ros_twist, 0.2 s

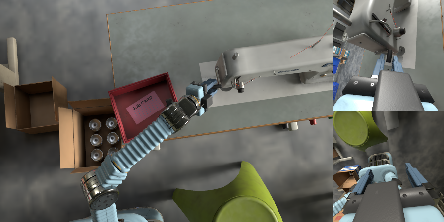R 424 -202 951, 0 0 -100, 0 -100 0, 94. L 495 672 921, 66 48 -58, 0 -77 -64, 25. Camera 305 423 1962, 3 18 -98, 99 -14 0

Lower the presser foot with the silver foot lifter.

right_twist: {linear: {x: 0.000, y: 0.000, z: 0.000}, angular: {x: 0.00, y: 0.00, z: 0.00}}
right_gripper: {position: 0.094}
left_twist: {linear: {x: 0.002, y: 0.000, z: 0.001}, angular: {x: 0.00, y: 0.00, z: 0.00}}
left_gripper: {position: 0.012}
